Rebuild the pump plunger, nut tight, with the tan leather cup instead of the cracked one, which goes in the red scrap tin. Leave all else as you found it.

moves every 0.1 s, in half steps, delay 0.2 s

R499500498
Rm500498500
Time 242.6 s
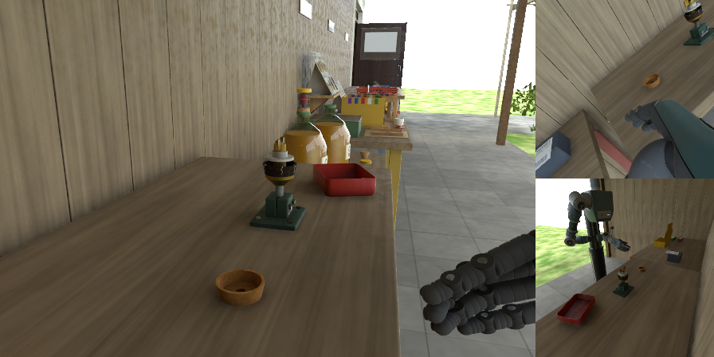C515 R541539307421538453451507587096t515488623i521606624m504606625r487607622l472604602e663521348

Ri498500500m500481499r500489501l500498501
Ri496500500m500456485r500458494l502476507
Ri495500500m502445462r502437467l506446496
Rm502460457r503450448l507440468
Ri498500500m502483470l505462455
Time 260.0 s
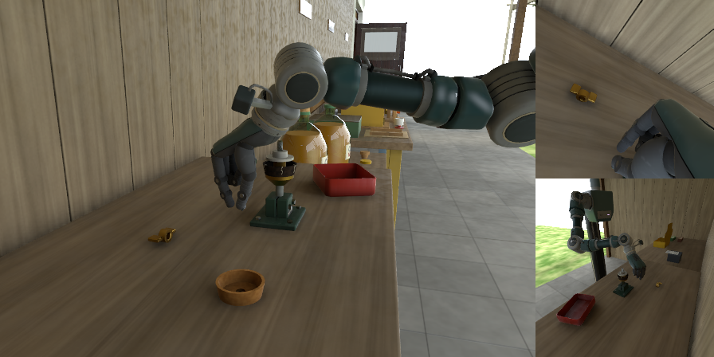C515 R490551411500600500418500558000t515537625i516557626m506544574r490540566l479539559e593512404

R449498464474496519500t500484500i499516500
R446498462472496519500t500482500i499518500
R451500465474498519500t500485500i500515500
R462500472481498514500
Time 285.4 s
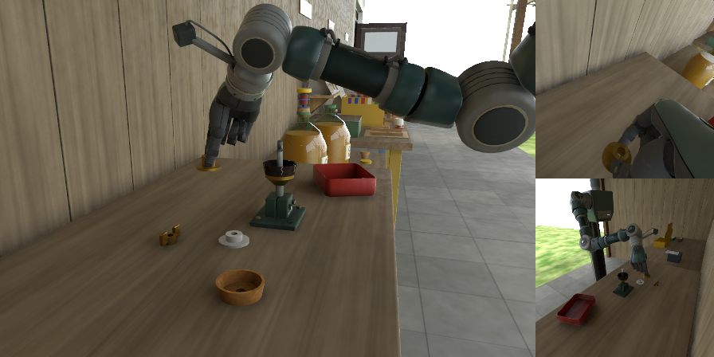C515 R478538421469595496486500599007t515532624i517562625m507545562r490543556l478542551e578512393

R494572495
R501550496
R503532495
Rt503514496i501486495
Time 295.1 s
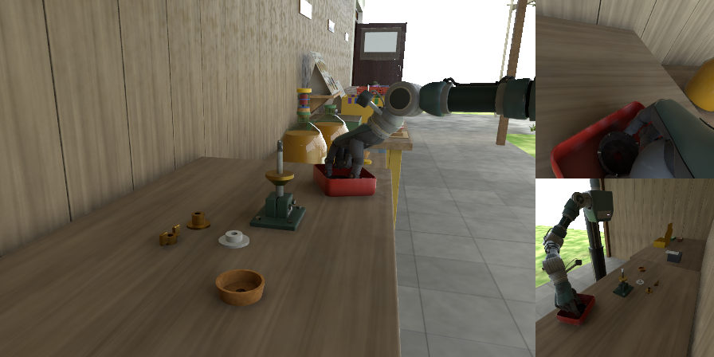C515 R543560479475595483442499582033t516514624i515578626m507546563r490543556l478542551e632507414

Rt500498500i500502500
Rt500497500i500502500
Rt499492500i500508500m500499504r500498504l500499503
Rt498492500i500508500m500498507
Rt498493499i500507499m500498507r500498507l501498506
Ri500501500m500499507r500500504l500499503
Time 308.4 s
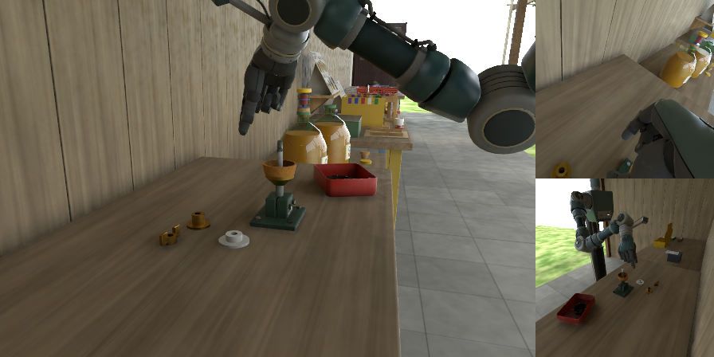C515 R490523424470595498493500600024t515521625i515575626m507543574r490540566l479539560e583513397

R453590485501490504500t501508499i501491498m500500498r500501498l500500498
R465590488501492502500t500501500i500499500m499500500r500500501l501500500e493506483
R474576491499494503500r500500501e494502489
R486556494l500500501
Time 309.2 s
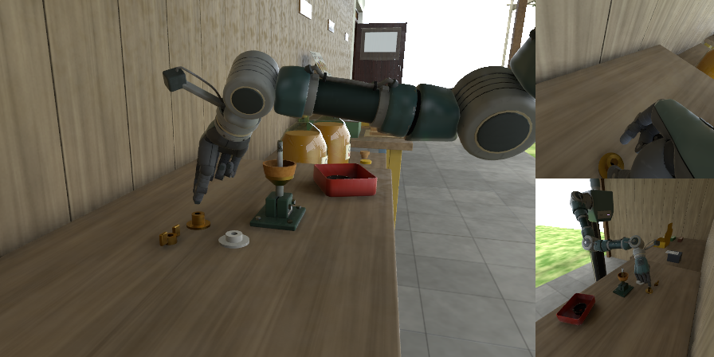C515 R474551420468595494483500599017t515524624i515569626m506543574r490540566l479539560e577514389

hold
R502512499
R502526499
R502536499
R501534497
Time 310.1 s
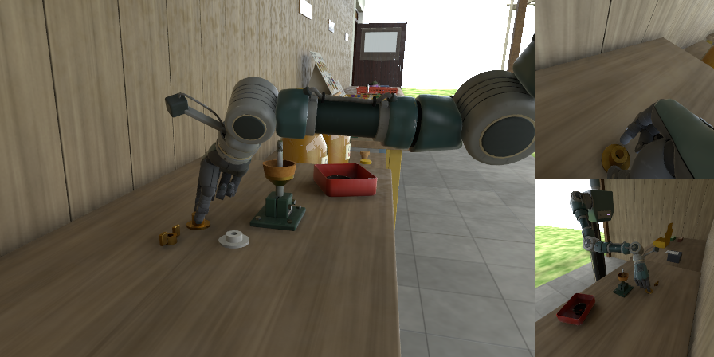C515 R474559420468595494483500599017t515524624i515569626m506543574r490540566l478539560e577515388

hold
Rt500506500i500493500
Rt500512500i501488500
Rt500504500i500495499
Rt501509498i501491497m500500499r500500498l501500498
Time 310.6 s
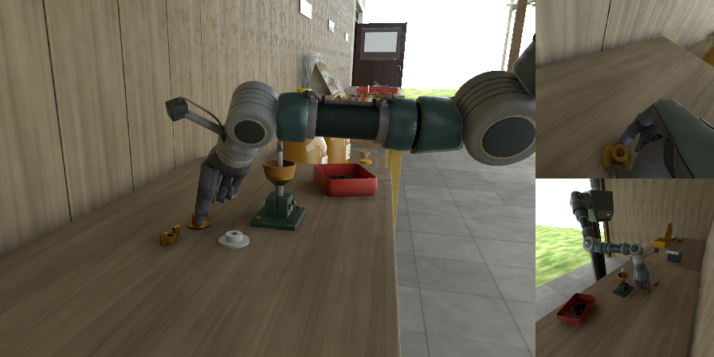C515 R474560420468595494483500599013t515527624i515566626m506543574r490540566l478539560e577515388

Rt501514495i502486494m501500497r500500497l501500497
Rt502518494i503484494r500500497
Rm500500497r500500497l501500497
Ri502484495m500500497r500500497
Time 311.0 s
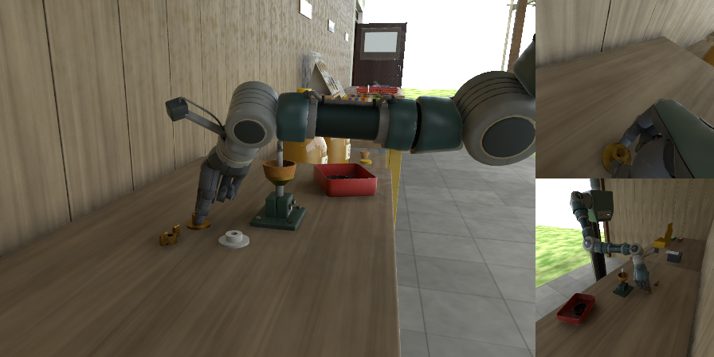C515 R474560420468595494483500599007t515531624i516561625m506543572r490540564l479539558e577515388

Rm500500497r500500497l500500498
Rm500500497r500500497l500500498
hold
R501494497m500500497r500501497l500501498
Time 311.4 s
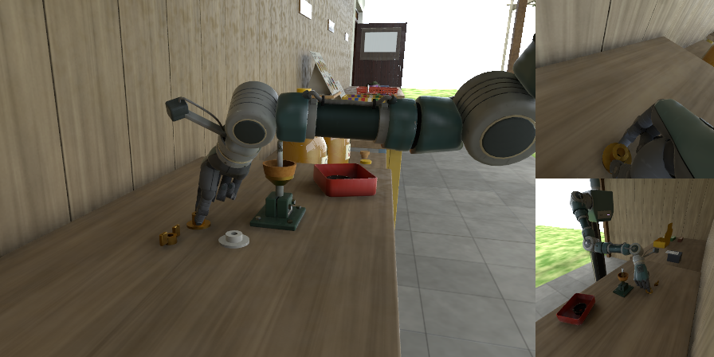C515 R474560420468595494483500599006t515531624i515562625m507544568r490540560l479539555e577515388

R501476497
R504452499m500500497l500501498
R511426501502502499500
R520412502502504499500m500501498r499501499l500501499e507492523
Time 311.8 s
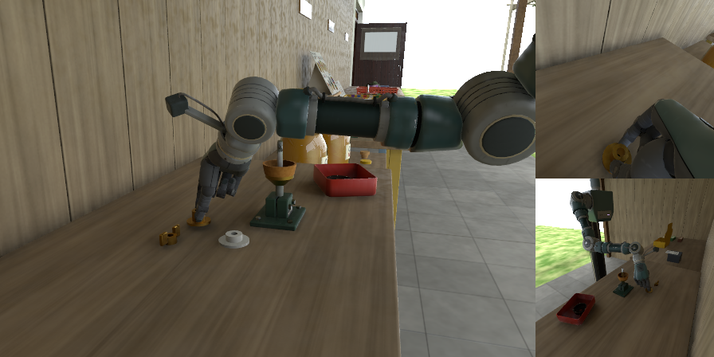C515 R474558420468595494483500599006t515531624i515562625m507544565r490541557l479540552e577515388

R528404504500506500500
R533402504500508500500
R538402507500510500500t501516495r500502499
R542404506500510500500
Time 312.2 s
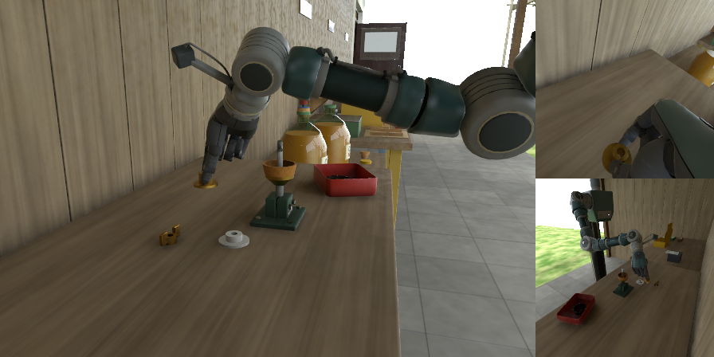C515 R478540421468595496486500599007t515531624i515562625m507545563r490541556l478541551e579514392

R554414512500510500500
R569430514500510500500e528496529
R588458519499510498500
R594482519499508498500
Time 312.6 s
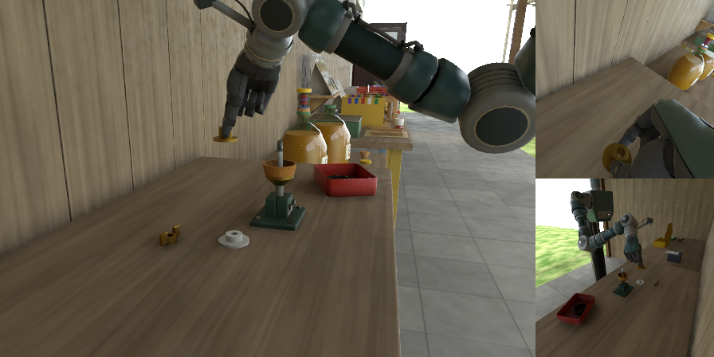C515 R487522424467594498493500600007t515531624i515562625m507545563r490543556l478541551e580512395

R585502517499506498500
R567510513500506500500
R540520506
R519524500
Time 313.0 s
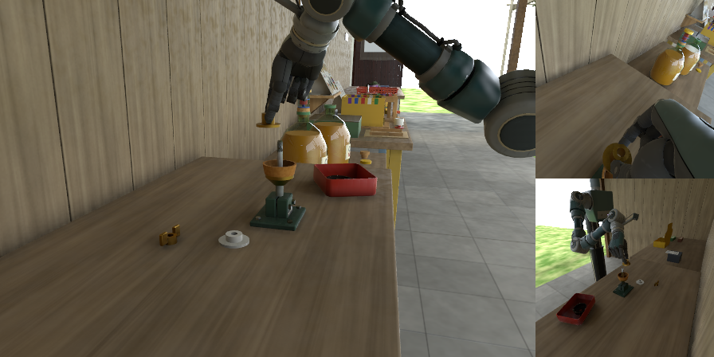C515 R505519428468595500498500600007t515531624i515562625m507545563r490543556l478541551e592515400

R506518498
hold
R499500498
hold
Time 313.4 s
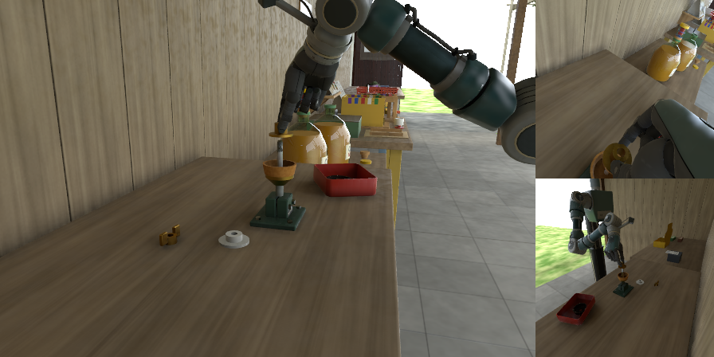C515 R509523429468595500500500600007t515531624i515562625m507545563r490543556l478541551e598517400

hold
R501500496
R500504494
R498508494
R499508496
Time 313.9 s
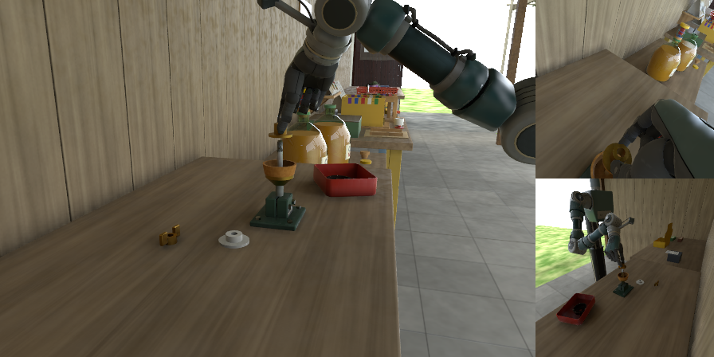C515 R508523429468595500500500600007t515531624i515562625m507545563r490543556l478541551e598517400

R501506497
R501506497
R501506497
R501508497
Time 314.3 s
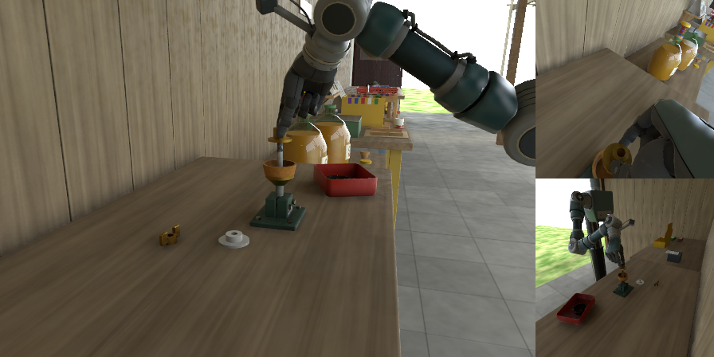C515 R508525428468595500499500600007t515531624i515562625m507545563r490543556l478541551e598518399

hold
R501502497
hold
hold
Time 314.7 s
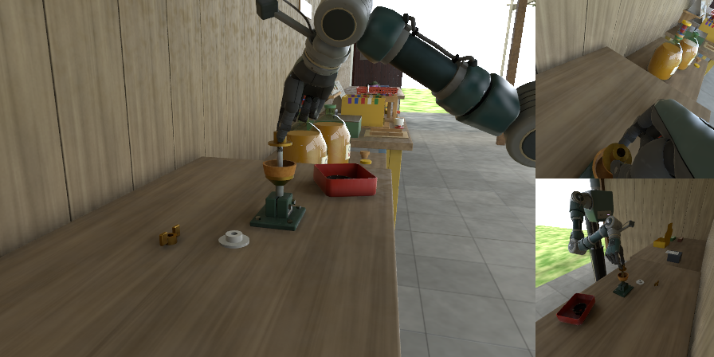C515 R508526428468595500499500600007t515531624i515562625m507545563r490543556l478541551e599518399

R501516497
R501534497e514506498
R501548496e517508495
R501546497e517508493
R499538496e512508492
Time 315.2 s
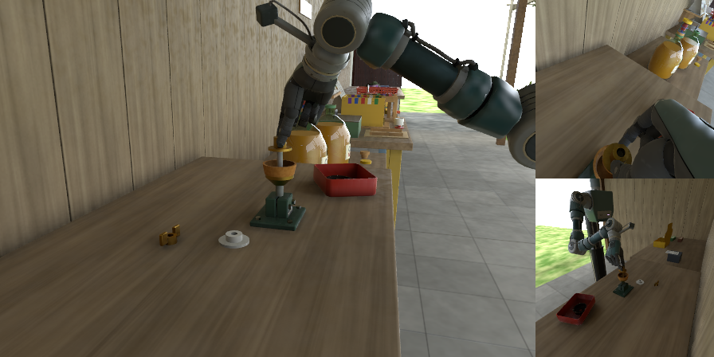C515 R508530428468595500500500600007t515531624i515562625m507545563r490543556l478541551e600519398

R501526496
hold
R501502497
Rt503516495l500501500
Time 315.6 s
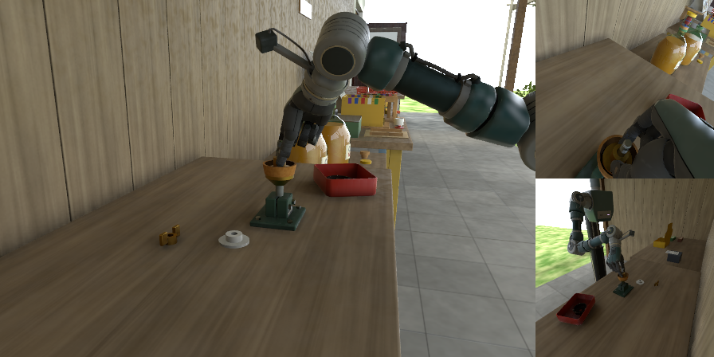C515 R508538428468595500500500600007t514532624i515562625m507545563r490543556l478541551e603520397

hold
hold
Rt501508498i501492498
Rt499500500i500500501l500499500
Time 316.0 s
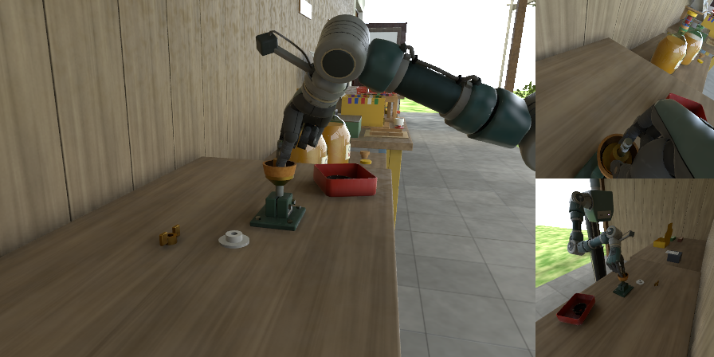C515 R508538428468595500500500600007t515531624i515562625m507545563r490543556l478542551e603520397

Rt500499500i500501500
Rt500498500i500501500
Rt500498500i500502499
Rt500498500
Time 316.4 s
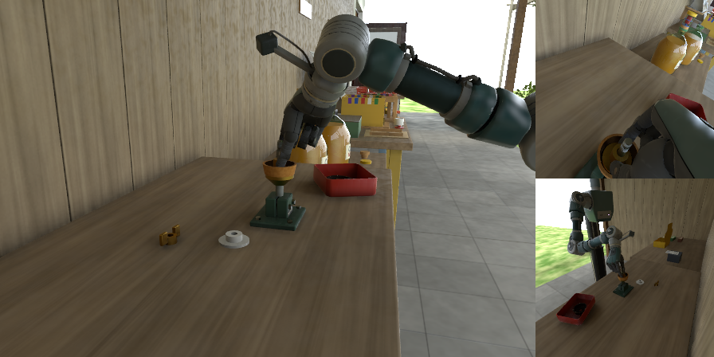C515 R508538428468595500500500600009t515530624i515564626m507545563r490543556l478541551e603520397

Rt500496500i500503500
hold
R501500496t500496500i500502500
Rt500496500i500503500
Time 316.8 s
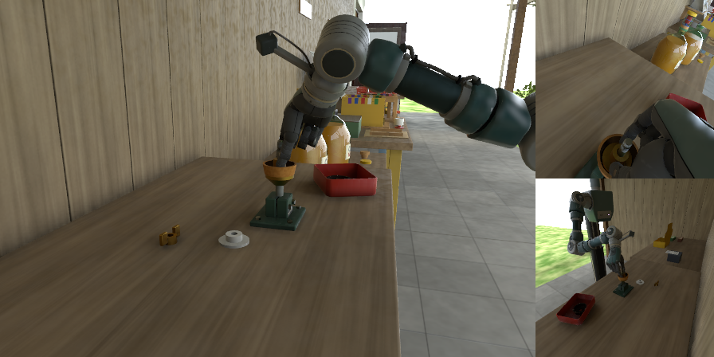C515 R508538429468595500500500600011t515528624i515565625m507545563r490543556l478541551e603520397

R501484496t499495500
R499456498i499503500
R496426495t500491501i500507500m500499505r500499502l501498502
R494408489t501496501i500505500m500499506r500498506l501498505
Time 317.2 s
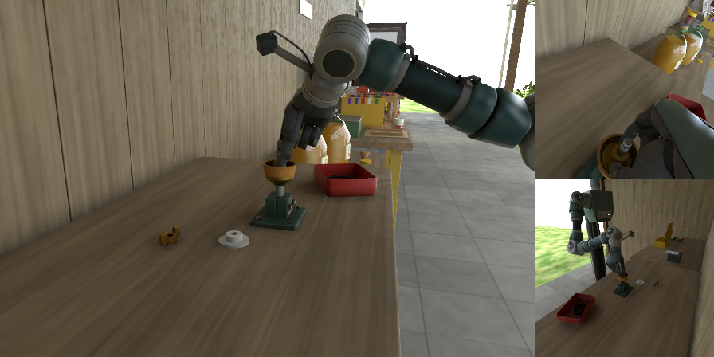C515 R508537428468595500500500600013t515527623i515567625m507545563r490543556l478541551e603520397

R479424467500496500500t501499500i500503500m500500507r500498504l501498505
R455462437499490498500m500500506r500497504l501500503e446488490
R438506415501484497500t500501500m500500505r500498504l501500502e452498475
R437538413502484499500e464506467
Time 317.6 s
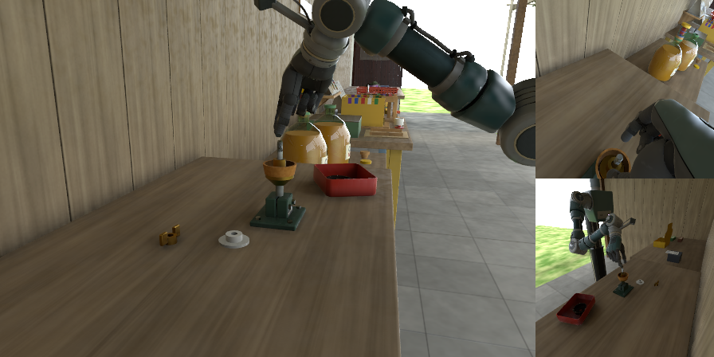C515 R506522426467595500499500600023t515520624i515573625m507544569r490541560l478539555e596517399

R450566428500484500500l500500502
R465590448500482500500r500501502l500500502
R477602465500484500500
R484604476500486500500l500500501
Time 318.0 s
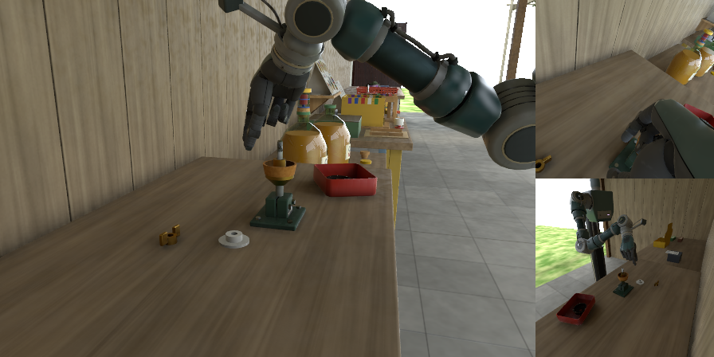C515 R494528410469595497488499599022t515521624i515573625m507543574r490539564l479539558e588518393

R490590482500490500500
R496568489500494500500
R498538494e508504500
R501516496
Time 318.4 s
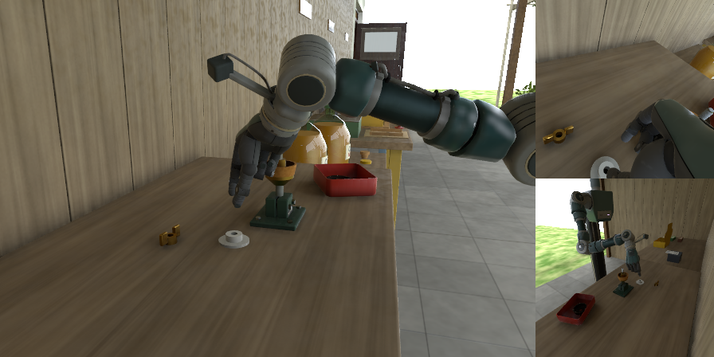C515 R490548405470595494478500598022t515521624i515573625m507544574r490540566l478539559e592522388

hold
hold
hold
R501512497
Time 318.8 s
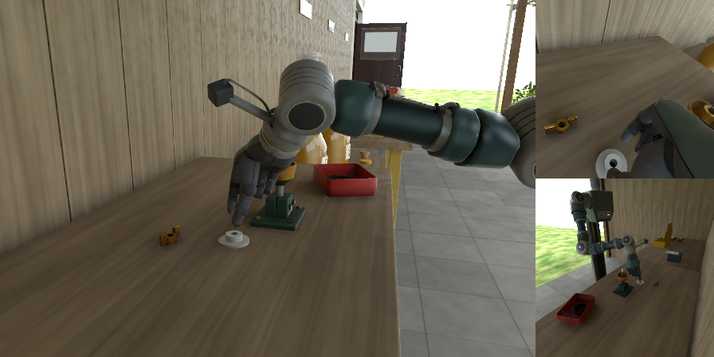C515 R490553404470595493477500597022t515521624i515573625m507544574r490540566l478539559e593523387

R503524495
R503532495
R501530496
R501526497
R501520496
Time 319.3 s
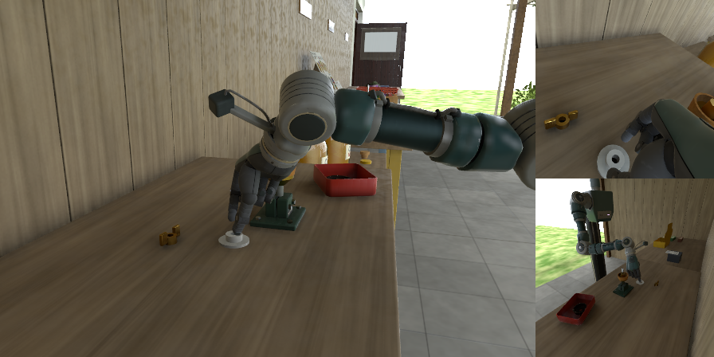C515 R490557404470595493477500597022t515521624i515573625m507544574r490540566l478539559e594523387

hold
hold
hold
Rt500505500i500495500
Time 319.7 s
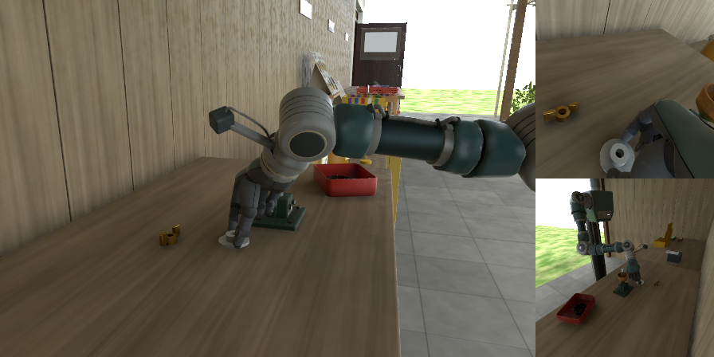C515 R490562404470595493477500597022t515521624i515573625m507544574r490540566l478539559e594524385

Rt500511500i500489500
Rt500512500i501488500
Rt500506500i500498500
Rt500506498i501493498
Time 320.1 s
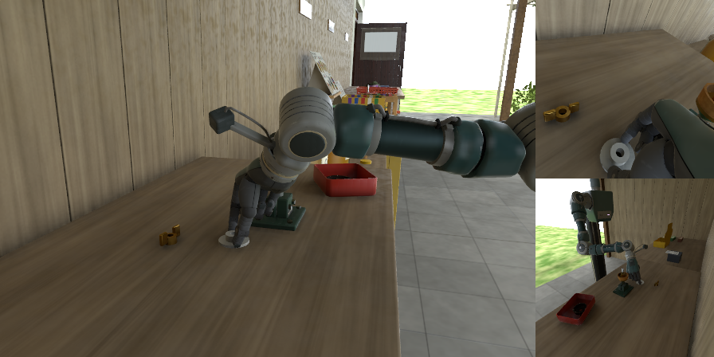C515 R490562404470595493477500597016t515525625i515569626m507544574r490540566l478539559e594524386

Rt501512496i502487496m500500497r500500497l501501498
Rt501516495i502482495
Rm500500497r500500497l501501497
Rm500500497r500500497
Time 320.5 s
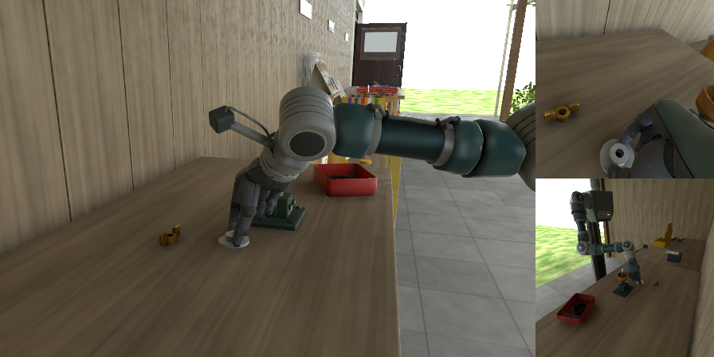C515 R490562404470595493477500597016t515525625i515569626m507544572r490540564l479540558e594524386

Ri503483495m500500497r500500497l500500498
Rm500500497r500500497l500500498
hold
Rm500500497r500501497l500501498
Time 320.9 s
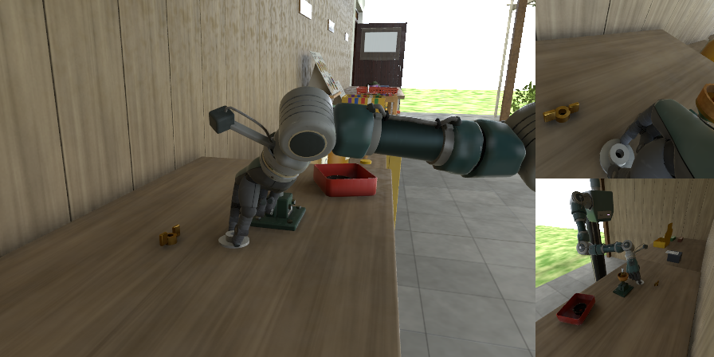C515 R490562404470595493477500597016t515525625i515569626m507544568r490540561l479540555e594524386

R499496498
R502474499m500500497l500501498
R503444501
R506414505500504500500m500501498r499501499l500501498e489486518
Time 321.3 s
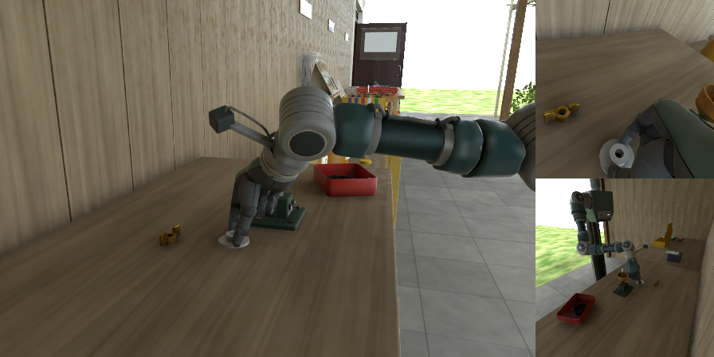C515 R490561404470595493477500597016t515525625i515568626m507544565r490541558l478541553e594524386

R509398510500508500500e481482521
R511388515500512500500e475480520
R516388518500514500500r500502499e471478520
R521390527500514500500
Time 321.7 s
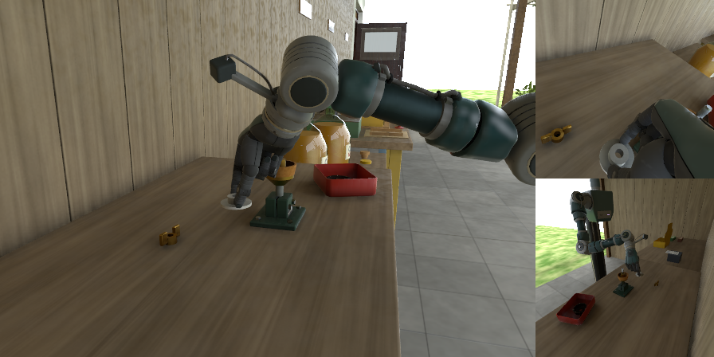C515 R492544406469595494481500598016t515525625i515568626m507545563r490542557l478542551e592522388

R531400538500516500500
R546428559500516500500
R557460574502514499500
R558490578501512497500e544494539
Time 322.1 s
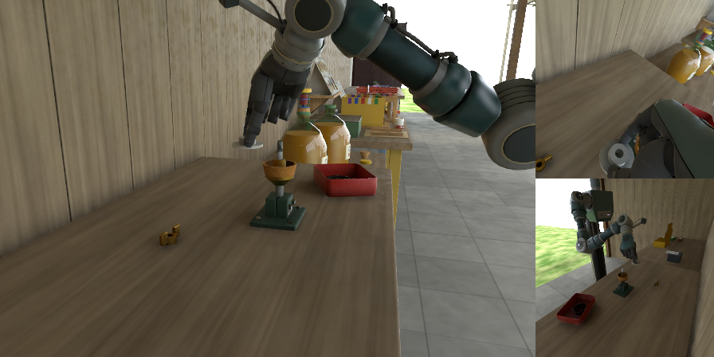C515 R497523412469595497491500600016t515525625i515568626m507545563r490543556l478542551e588517393

R550504566499510498500
R532518540500506500500
R516526516
R505520503
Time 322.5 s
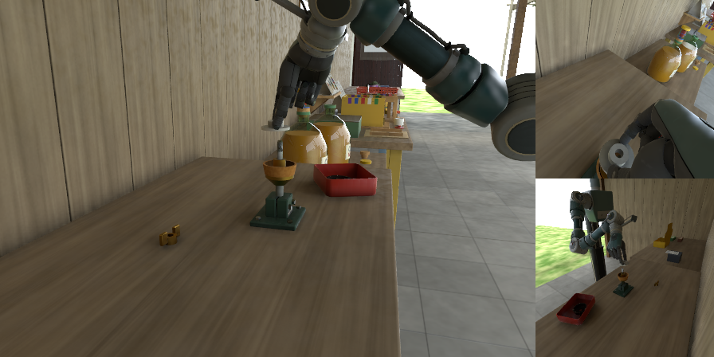C515 R507521427469595500499500600016t515525625i515568626m507545563r490543556l478542551e594516400

hold
R501500497
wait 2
R501500496
R501504496
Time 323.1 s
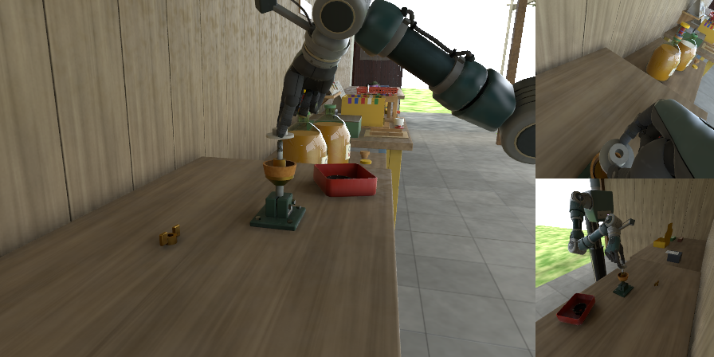C515 R508524429469595500500500600016t515525625i515568626m507545563r490543556l478542551e598517400

R501508496
R501508496
R501508496
R501506497
R501508497
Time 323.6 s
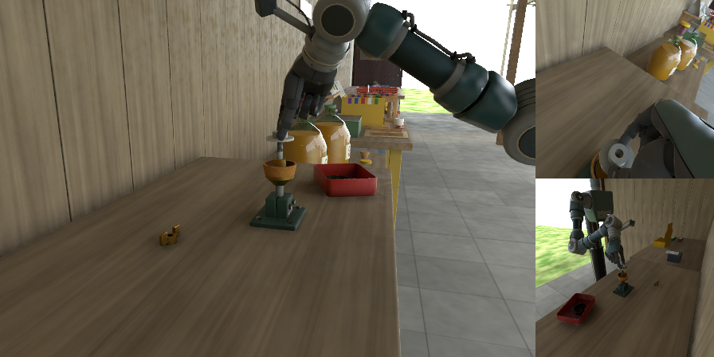C515 R508525429469595500500500600016t515525625i515568626m507545563r490543556l478542551e598517399

R501506497
R501506497
hold
hold
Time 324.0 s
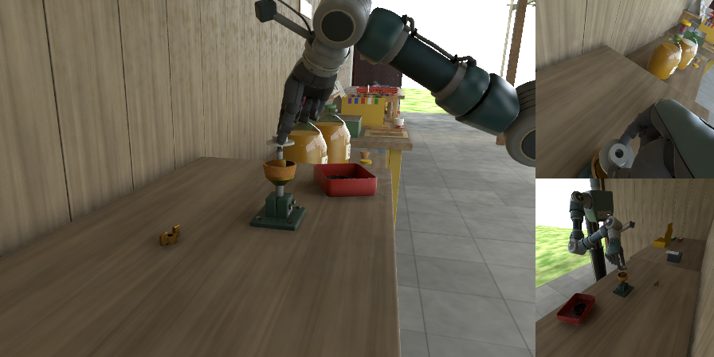C515 R509527429469595500500500600016t515525625i515568626m507545563r490543556l478542551e599518399

hold
R501514497
R501530497
R501534496
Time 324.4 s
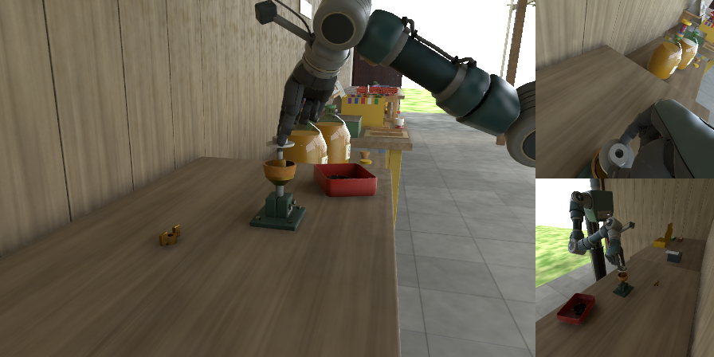C515 R509528429469595500500500600016t515525625i515568626m507545563r490543556l478542551e599518399

R501524496
hold
R501504497
hold
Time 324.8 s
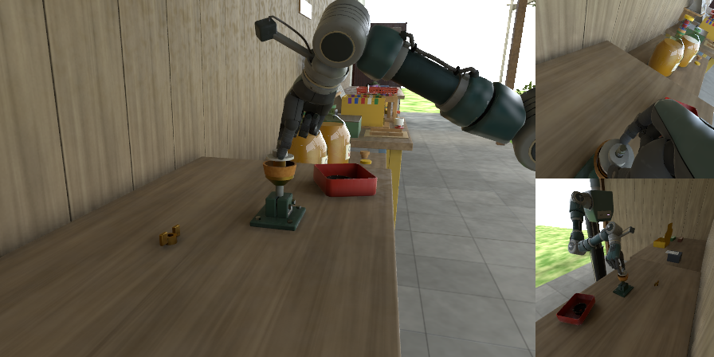C515 R509534429469595500500500600016t515525625i515568626m507545563r490543556l478542551e601520397

hold
Rt501515496i502485496m500500501r500500501l500499501
Rt500508498i501492498m500499505r500499502l501498503
Rt500499499i500500499m499501507r500499505l501499505
Rt500497499i500503499m499499509r500498505l500499505
Rt499496500i499504500m500499507l500499503
Rt499496500m500499504r500500502l500500502
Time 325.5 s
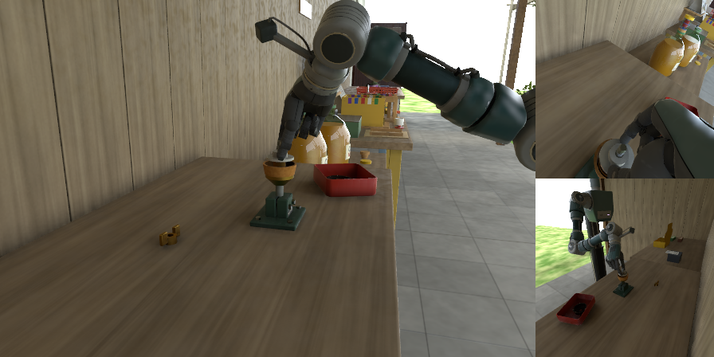C515 R509534429469595500500500600016t515525625i516569626m507544567r490542559l479540553e601520397

R501486497r500500502l500500502
R501460497t500497500r500500502
R494438495500498500500t500503500i500496499r500499503l501499502e476480518
R484432488501492497500t501510499i501490498m500500499r500499501l501499500e467476521
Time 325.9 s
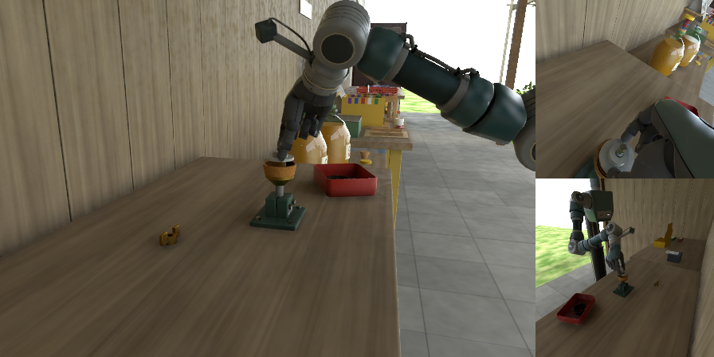C515 R509533429469595500500500600022t515521624i515573626m506543574r490541563l478540557e601520397

R473448481503484495500t500501500i500498500m500500501r500499502l501499501
R460474473505474494500t501505499i501494499m500500499r500500499l501500500
R451496469506466492500t500497501i500504501m500500501r500500501l500500501
R445504465508462491500
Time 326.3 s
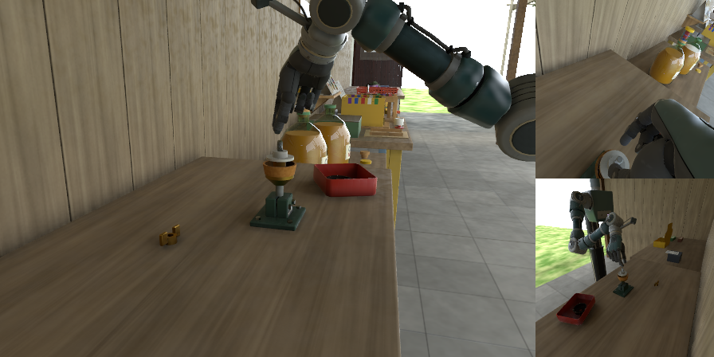C515 R506522427471596499494499600013t515526624i515567625m506543573r490540565l479539559e595516400

R445508465508462491500
R442514464506464492500
R445520465506464492500
R449524466506464492500
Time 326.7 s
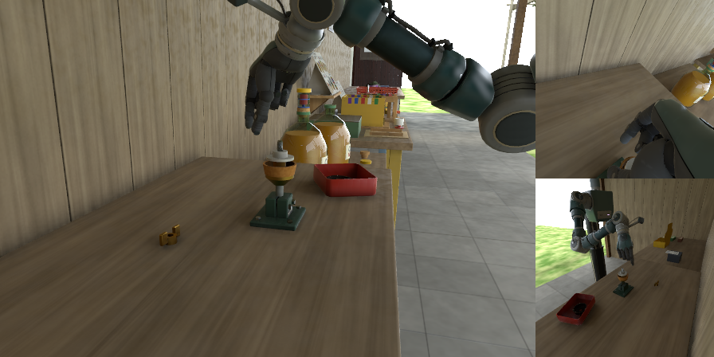C515 R495522421477597497470496595018t515524625i516570625m506543574r490540566l479539560e589513401

R455526470506462492500
R457530471506462492500
R458534473506464492500
R459540471506464492500
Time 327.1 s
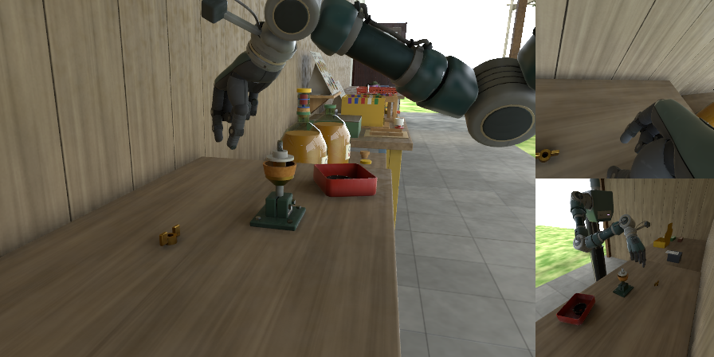C515 R485527415484599496446495584018t515524625i516570626m506543574r490540566l478539560e584511400

R458540473506464494500
R459542471506462494500
R460540473506464492500
R462540474506464492500
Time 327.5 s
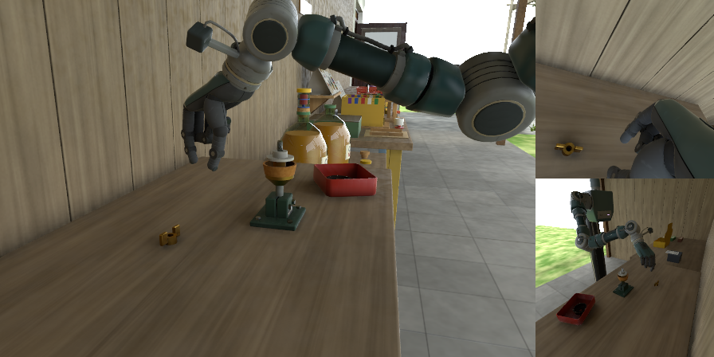C515 R476535410492600497426496567018t515524625i516570626m506543574r490540566l478539560e580509400

R466540477506466492500
R471540480505472494500
R478540484503480497500e481490493
R486538488502490499500
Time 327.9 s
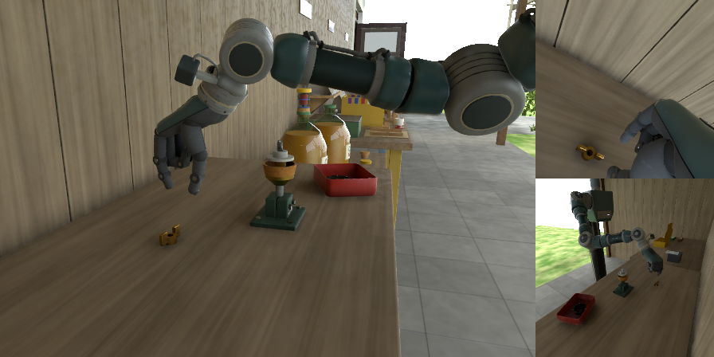C515 R469543405498600499411499546018t515524625i516570626m506543574r490540566l478539560e574506398

R493528492
R498514494
hold
hold
